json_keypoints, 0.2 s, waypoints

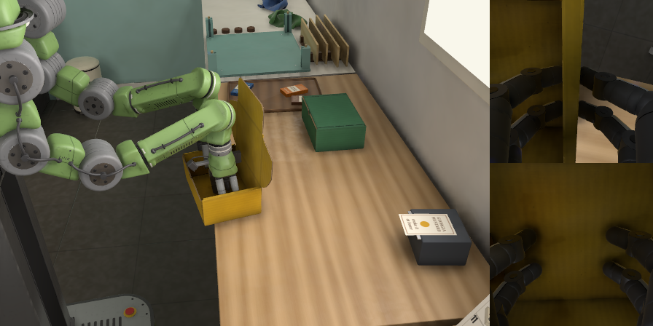R 497 -89 878, 3 1 -100, -9 100 0, 61, tips 18 -38 147, 18 39 146, -18 39 146, -18 -38 147. L 480 61 899, 0 0 -100, -9 100 0, 7, tips 18 11 142, 18 -13 143, -18 -12 143, -18 11 143. Base. Camera 349 -1193 1711, 15 82 -55, 98 -21 -3
{"right": {"points": [493.2, -89.5, 997.7, 500.3, -128.7, 877.6, 492.8, -48.4, 878.0], "thumb": [18.4, -38.1, 146.7], "index": [18.4, 38.6, 146.3], "middle": [-18.4, 38.5, 146.1], "ring": [-18.4, -37.9, 146.7]}, "left": {"points": [479.2, 61.2, 1018.6, 478.3, 74.5, 898.5, 480.8, 47.2, 898.6], "thumb": [18.3, 10.8, 142.0], "index": [18.4, -12.6, 142.6], "middle": [-18.4, -12.3, 143.1], "ring": [-18.4, 10.8, 143.0]}, "base": [0.0, 0.0, 0.000]}

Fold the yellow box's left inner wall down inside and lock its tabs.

{"right": {"points": [490.6, -90.0, 985.2, 498.9, -138.6, 865.3, 490.1, -41.0, 865.2], "thumb": [17.6, -42.6, 148.0], "index": [18.4, 50.4, 148.4], "middle": [-18.4, 38.9, 146.2], "ring": [-18.4, -38.7, 147.0]}, "left": {"points": [480.8, 61.1, 1022.2, 479.8, 73.3, 902.2, 482.2, 48.0, 902.2], "thumb": [18.3, 9.8, 142.0], "index": [18.4, -12.8, 142.1], "middle": [-18.4, -12.3, 142.5], "ring": [-18.4, 9.8, 142.0]}}
